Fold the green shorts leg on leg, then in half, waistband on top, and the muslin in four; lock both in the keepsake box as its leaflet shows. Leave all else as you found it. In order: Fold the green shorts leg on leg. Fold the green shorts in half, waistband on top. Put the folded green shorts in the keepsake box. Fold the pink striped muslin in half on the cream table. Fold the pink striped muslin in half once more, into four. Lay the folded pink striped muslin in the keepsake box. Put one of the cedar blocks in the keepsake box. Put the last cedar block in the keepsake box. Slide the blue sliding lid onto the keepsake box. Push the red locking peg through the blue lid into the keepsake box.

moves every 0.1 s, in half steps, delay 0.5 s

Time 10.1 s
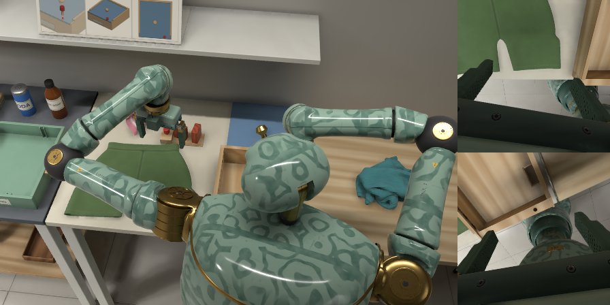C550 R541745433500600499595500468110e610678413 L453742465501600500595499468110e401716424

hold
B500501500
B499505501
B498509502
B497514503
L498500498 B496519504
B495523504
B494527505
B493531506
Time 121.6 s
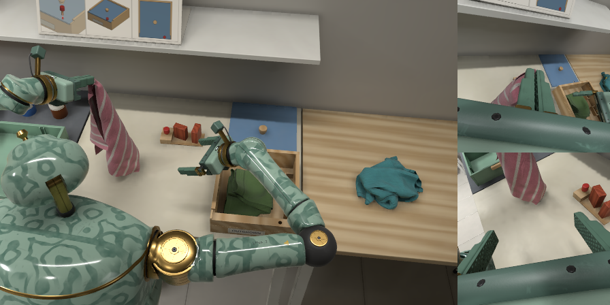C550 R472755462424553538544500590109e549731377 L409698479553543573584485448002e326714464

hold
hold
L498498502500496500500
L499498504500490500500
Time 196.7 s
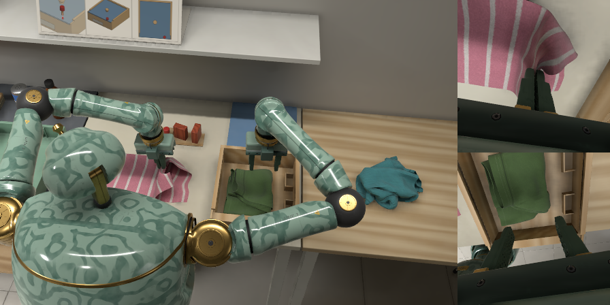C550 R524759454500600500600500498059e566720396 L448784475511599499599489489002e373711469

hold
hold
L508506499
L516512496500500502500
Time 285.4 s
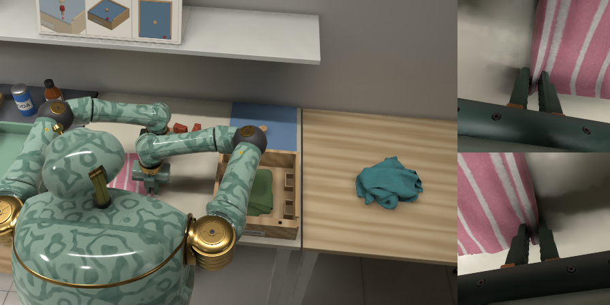C550 R438803463491600501599509495014e514731455 L440802496491600502401491505014e382724470

hold
hold
hold
R502494500e504504499 L500492500
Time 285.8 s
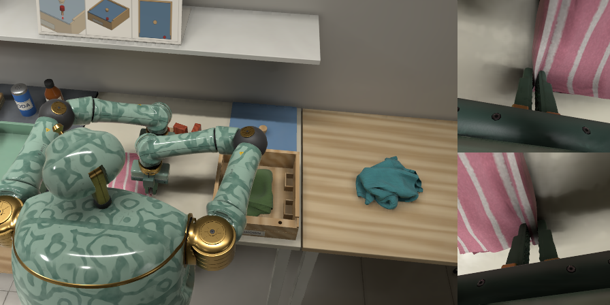C550 R437803463489599501599511495013e514732455 L439802496489599502401489505006e383723470

R504484499 L504482499500500502500
R506476497500500502500 L508472499500500502495
R508468497 L510468497500500502500
R510466497501500504500 L510468497501500504500
R512468498 L512468498
R514468498499502504500 L516466498501502504500
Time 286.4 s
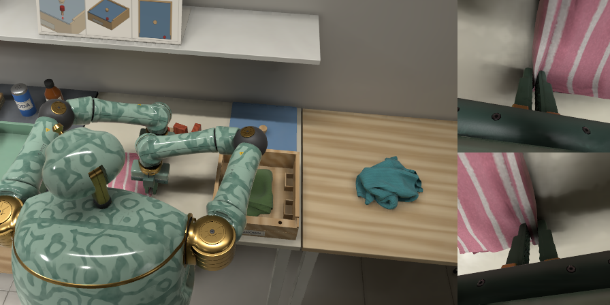C550 R438803463489599501599511495013e514732455 L439802496489599502401489505005e383723470

R514466496499502504500 L516468498501502504500
R514468496501502504500 L516470496501502504500
R514472498501500504500 L516472496501500504500
R514476496 L514474498501500504500
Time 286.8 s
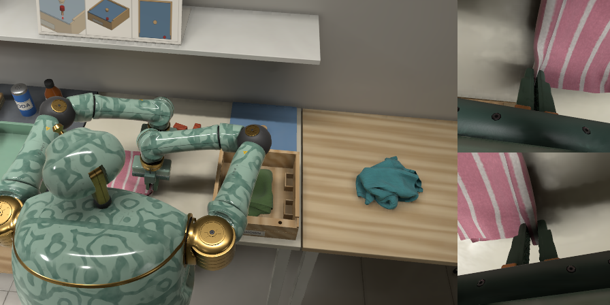C550 R439797463487599502599513495013e517729454 L441796496487599502401487505002e385720469

R514478498500500502500 L514478498
R508486499 L508486497
R502496498 Le508492497
hold
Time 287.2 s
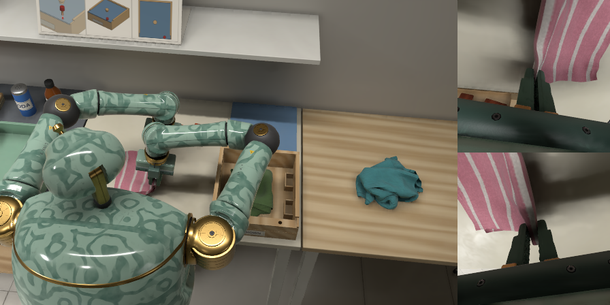C550 R442790463484599502599516494013e522725451 L444789496484599502401484507002e389717468

L500500500
hold
R498496498 L498496498
R491482495500502500500 L491482495500502500500
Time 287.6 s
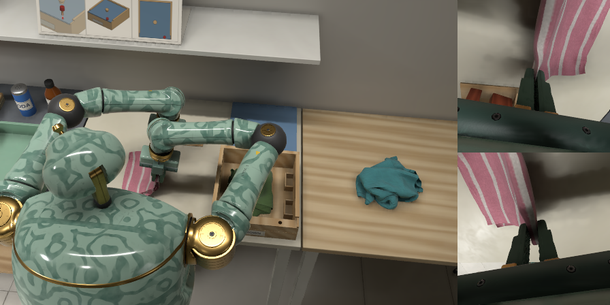C550 R445786463483598502598517494013e526723449 L447785495483598502402483506002e392715466

R483464490500504500500 L485464490
R474452483500504500500 L476452485498504500500
R467450482498504500500 L469450482498504502500
R461450481 L465452480
R455452480 L461454479500502500500
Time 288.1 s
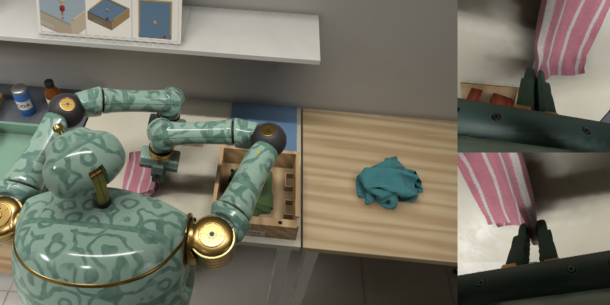C550 R445786462483598502598517494013e525723449 L447785495483598502402483507002e392714466

R451458478500502502500 L455458480
R451464478 L451462480e452464490
R453470482 L455470482e456466488
R459476483 L459476483
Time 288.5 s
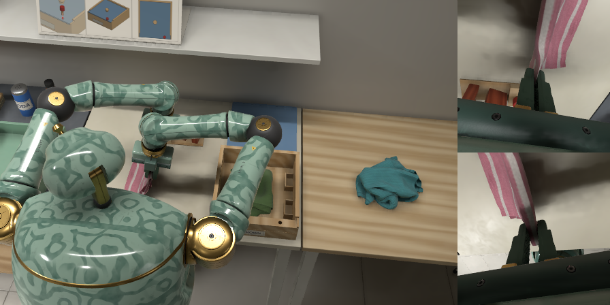C550 R440777460483599502598517491013e521715450 L442776493483598502402482509002e387708466

R474484489 L474486489
hold
R500500500
hold
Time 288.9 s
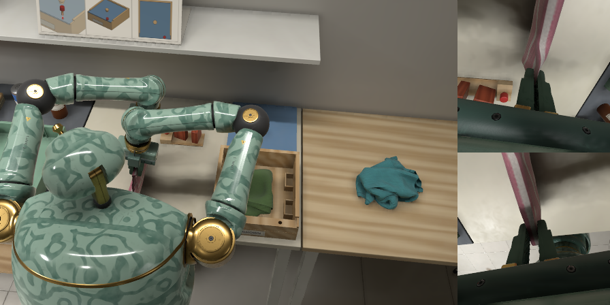C550 R430768456482598502598518489013e512708451 L434768489483599503402483510002e376700464

hold
hold
B500498500
B500492500
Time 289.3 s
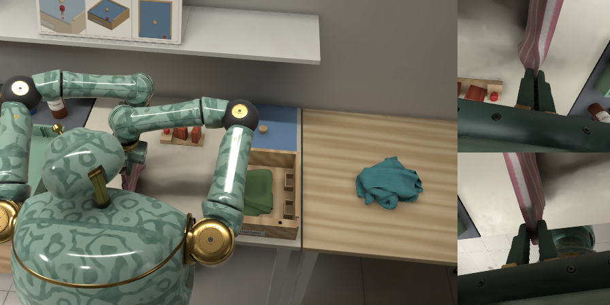C550 R424765453482598502598518489013e507704451 L428764486483598503402483510002e371696463

B500482500
L504498497 B500471500
B500461500
B500453500
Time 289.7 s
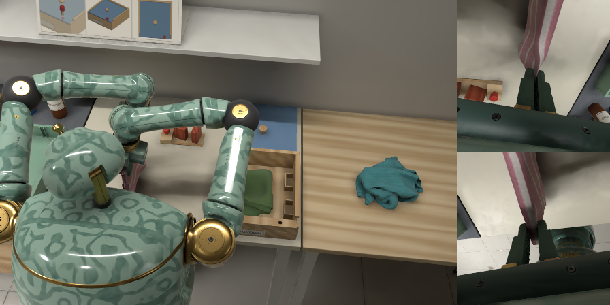C550 R424765454482598502598518489013e507705451 L428765486483598503402482510002e371696463

B500446500
B500442500
B500437500
B500435500
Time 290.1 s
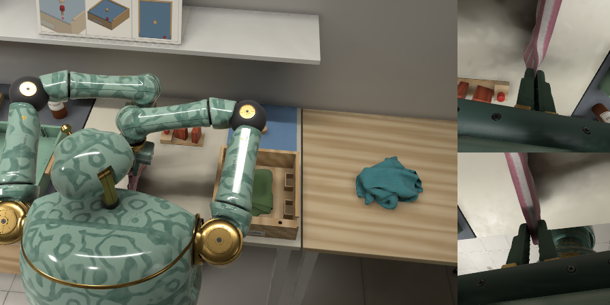C550 R431765453483598502598518489013e514705450 L435765486483599502402483510002e378696462

B500435500
B500437500
B501442500
B501447500
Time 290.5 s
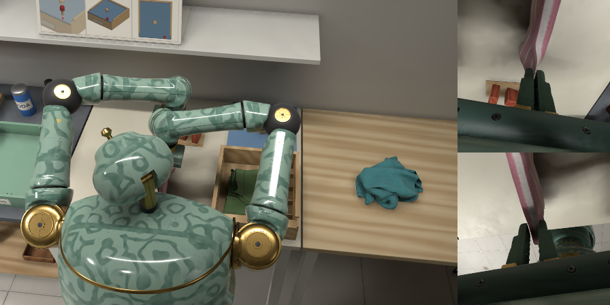C550 R453765450482598502598518489013e535705448 L457764483483598503402483510002e399696460

B500454500
B500463500
B500472500
B500482500
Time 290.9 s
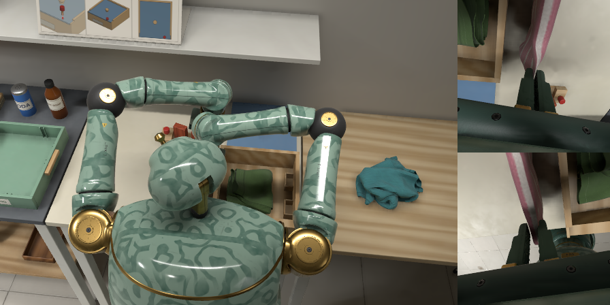C550 R480765447482598502598518489013e563705445 L484764480482598503402482510002e427696456

hold
hold
hold
hold
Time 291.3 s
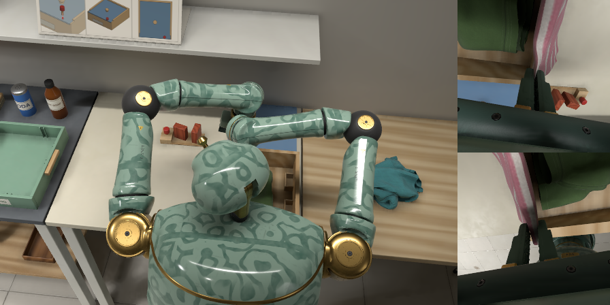C550 R500765445482598502598518489013e582705443 L504764478482598503402482510002e446696454

hold
hold
hold
hold
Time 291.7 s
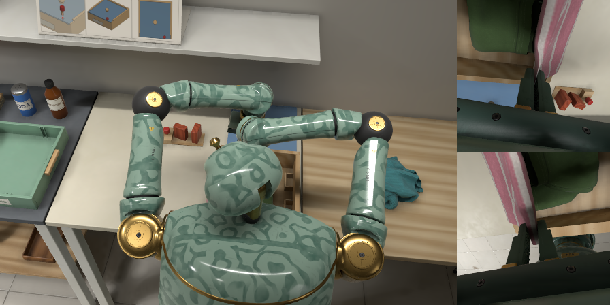C550 R505765445482598502598518489013e587705443 L508764478482598503402482510002e451696454

hold
hold
hold
hold
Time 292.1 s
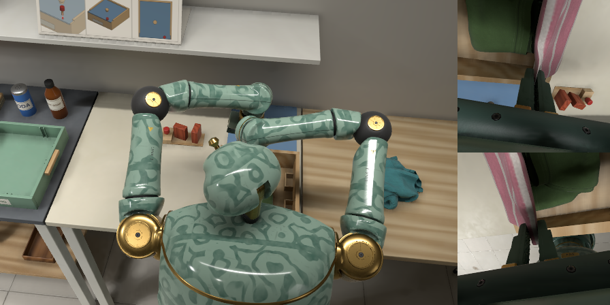C550 R505765445482598502598518489013e587705443 L508764478483598503402482510002e451696454

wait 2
R512506498 L512504498
R524512497 L524512497
R534516496 L534518496
R536518495 L537518493
R536522495 L537520493
R540524495 L540524495500502498500
R542526495500502498500 L542526495
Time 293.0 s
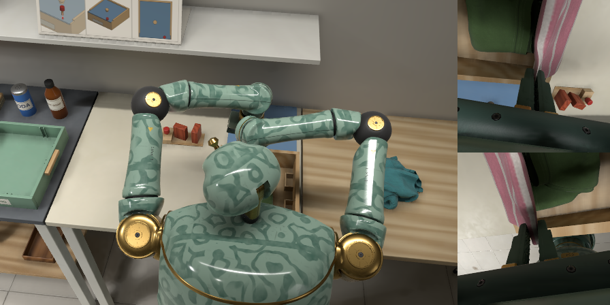C550 R505766445482598502598518489013e588705442 L509765478483598502402483510002e452697454

R542528495 L543528492
R544530494499500496500 L543528492500500498500
R546530494499500496500 L544530494499500496500
R543532492499500494500 L544532494499500494500e534524500
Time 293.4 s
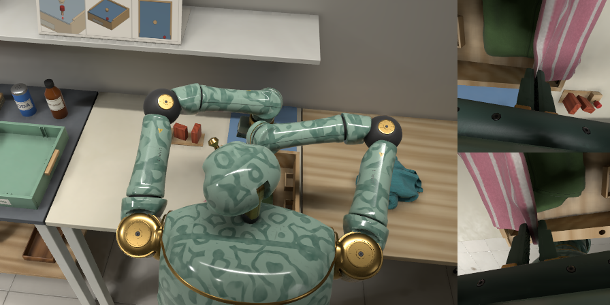C550 R513770444482598502598518490013e595708441 L516769477482598502402482510002e459700455

R541532493499500494500 L544532494501500494500e532522498
R537532493499500494500 L537532493501502494500e526522499
R534534496501500494500 L531532494499502494500
R528534496501500492500 L528534496499500492500
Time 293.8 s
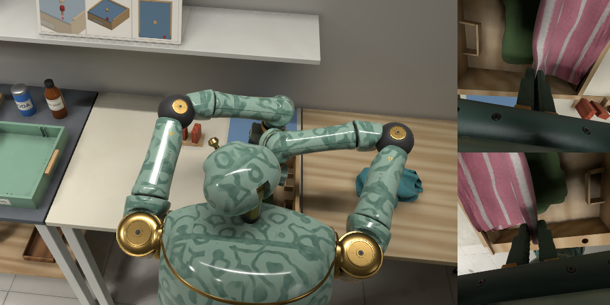C550 R522776443483599502598517489013e603712439 L525775476483599502402483511002e467705456

R524534497499500490500 L524536497499500490500
R518532498499500490500 L518534498499500490500
R514530496499500492500 L514530496499500492500
R508518497e501518504 L508516497
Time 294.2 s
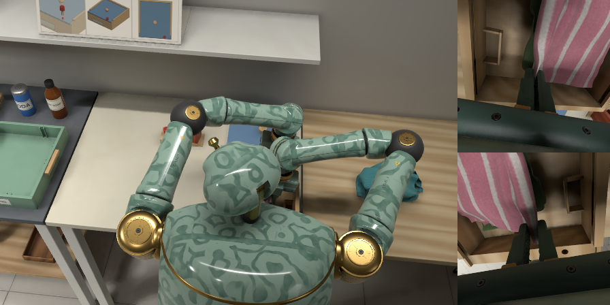C550 R530783442487599501598513489013e609716437 L534782475487599502402487511002e474710456

Re502512502 L504504497502500498500
hold
hold
hold
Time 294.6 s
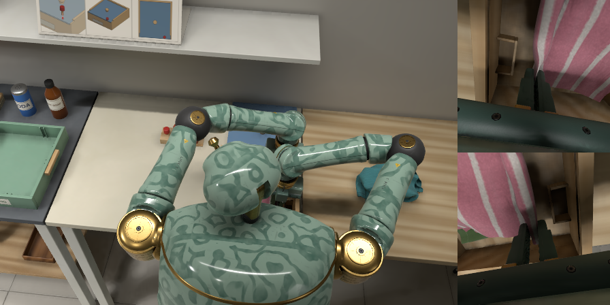C550 R536790442493600501599507489012e610719437 L539790474493600500401493511002e476716457

hold
R496506501500500498500 L496506501500500498500
R494510501499500494500 L492512499499500494500
R492512501499500492500 L492514499499500492500
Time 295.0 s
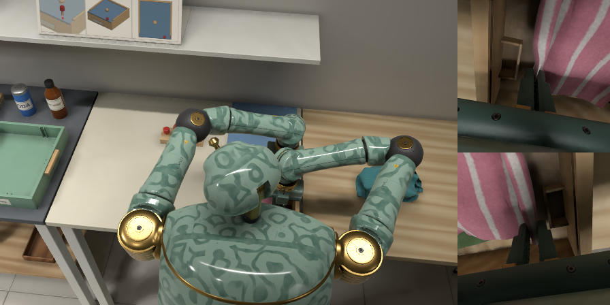C550 R537793442495600501599505489012e610721438 L541792474495600501401495511002e476718457

R490512499499500494510 L492512499499500492512
R494508499499500496507
hold
hold
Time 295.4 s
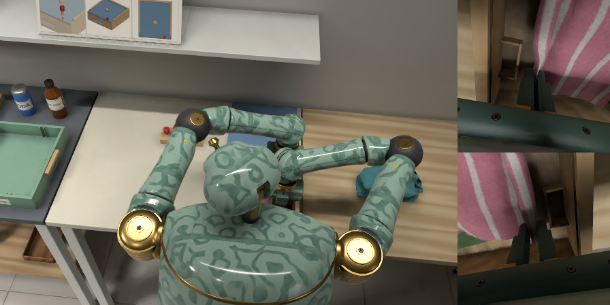C550 R537793442495600500599505489012e610721438 L540792474495600501401495511002e475718457

R500498498502500500507 L500500500500500500508
hold
R500498498500500500500
hold
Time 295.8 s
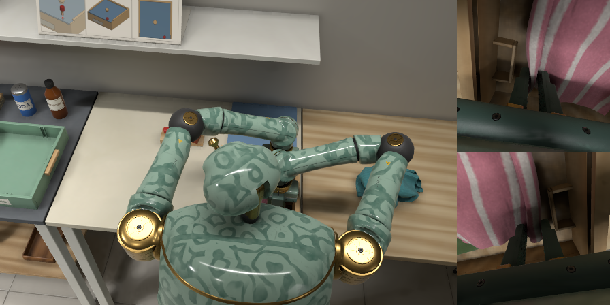C550 R535796442500600500599500489019e605721441 L539795474500600500401500511014e471720459

R500500500
hold
hold
hold
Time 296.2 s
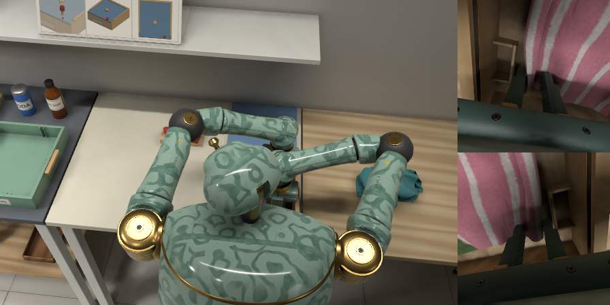C550 R535796442500600500599500489026e605721441 L539795474500600500401500511022e471720459

R500472498 L500474500
R500446498 L500448500e499462492
R500434498 L500432498e501454490
R502436498 L500434498500498502503
R504438497501500504500 L493434505500488500500
R505438495501500506503 L481434511500480500503
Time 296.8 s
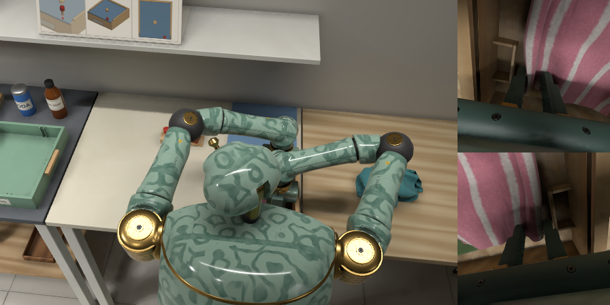C550 R535796442500600500599500489026e605721441 L539795474500600500401500511022e471720459

R511442491501500506500 L463436513500474500500
R515446488501500508500 L450438517500470500500
R517456488499500508500 L448450517500470500500
R519464489499500508500 L451460514500470500504
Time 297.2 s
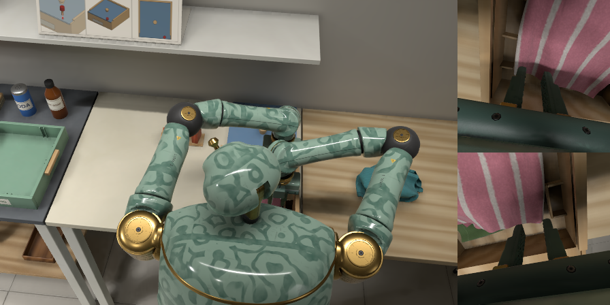C550 R535784442500600500599500489026e606712438 L539783474500600500401500511025e471712457

R523470491501500510500 L455468514500468500500e468468490
R525474489501500510500 L455472514500468502500e470470488
R525478489501500508500 L459476509500470502500e474474489
R525482491501500508500 L461480509498472500500e475480491
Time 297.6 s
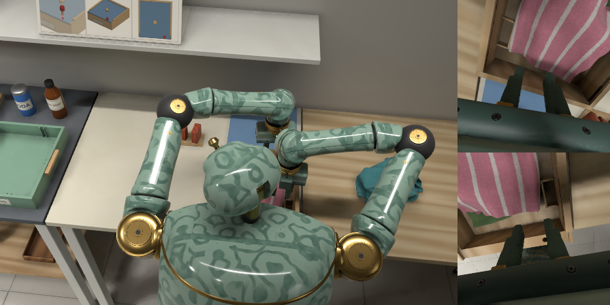C550 R537771440495600501599505489029e612705432 L532769477500600501400500493028e464703456

R527484490501500508500 L463484509500474500500
R527488490499500508500 L467490506500476500503
R525492491501500506500 L471492506500478500500
R523496491501500504500 L474494505500482500500
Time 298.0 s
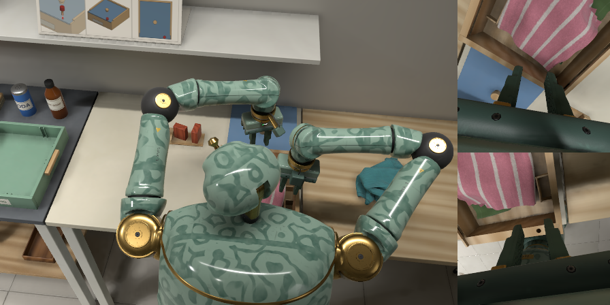C550 R542765438488599502599512489029e620705425 L522762480500600501405500470032e456697454

R513498494500500502500 L484498502500490500500e488502502
Le494504503
R500500500
hold
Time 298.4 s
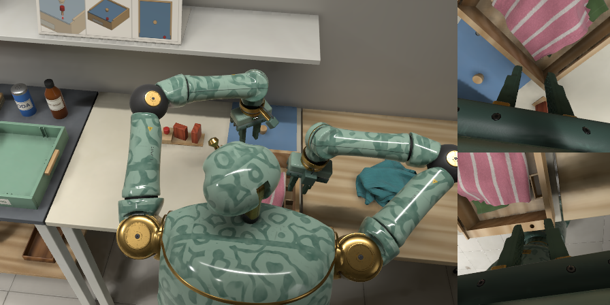C550 R548761437482598502598519489029e628707417 L515759482500600500412500452035e450693452

L500498498500498500500
L499504490500492500500
L497510480500484500500
L495514474500480500500
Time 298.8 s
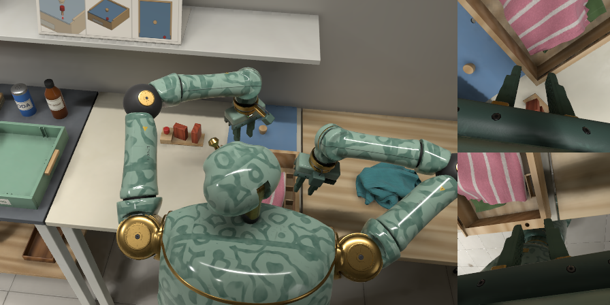C550 R551761436479598503597521489029e632709414 L511758483500600500417500445035e447693452

L494516473500478500500
L494518471500476500500
L494520471502474500500
L494524471500472500500e492500499
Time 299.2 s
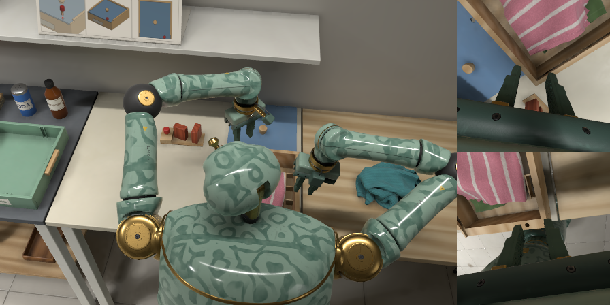C550 R551761436480598502597521489029e632709414 L511759482500600500418500443035e447692452

L494526471500472500500e489510506
L494530471500470500500
L496530468500470500500
L498530466500470500500
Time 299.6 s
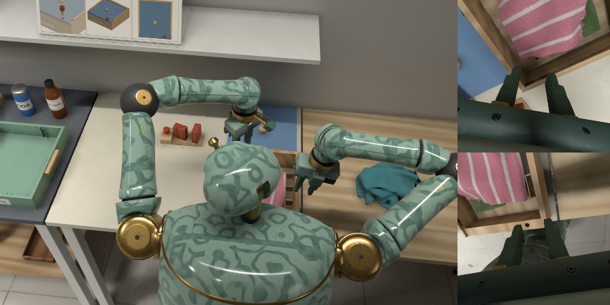C550 R551761436480598502597521489029e632709414 L510762477500600500428500430035e445690450

L496532468500470500500
L496534470500470500500
L496534472500470500500
L497536476500472500500
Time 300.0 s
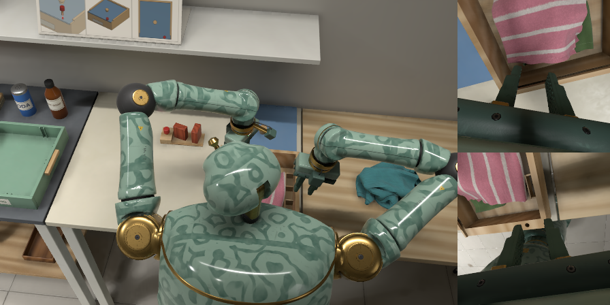C550 R551761436480598502597521489029e632709414 L509768471500600500445500417035e444691450

L498540482500474500500e504518512
L499546490500480500500
L499552496500484498500
L500556498500490500500
